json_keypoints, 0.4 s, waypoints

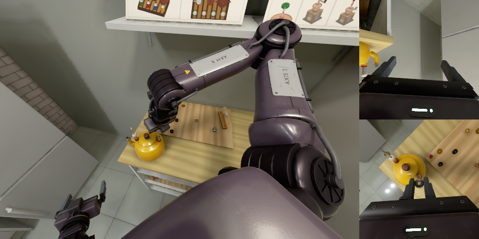R 446 -157 225, 44 0 -90, 1 -100 0, 21. L 426 202 85, 88 -9 -47, 16 98 9, 110. Base. Head -35 48. Camera 118 -45 649, 55 -38 -74, -57 -82 0
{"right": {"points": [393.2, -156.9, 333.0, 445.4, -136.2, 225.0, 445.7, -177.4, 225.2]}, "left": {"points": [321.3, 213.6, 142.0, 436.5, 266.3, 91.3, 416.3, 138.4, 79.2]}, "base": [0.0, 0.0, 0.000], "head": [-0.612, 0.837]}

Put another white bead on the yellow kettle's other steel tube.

{"right": {"points": [408.0, -156.1, 330.0, 460.3, -146.1, 222.0, 460.5, -166.1, 222.1]}, "left": {"points": [321.1, 213.4, 142.1, 436.4, 266.0, 91.4, 416.1, 138.2, 79.3]}, "base": [-0.1, -0.1, 0.000], "head": [-0.610, 0.837]}
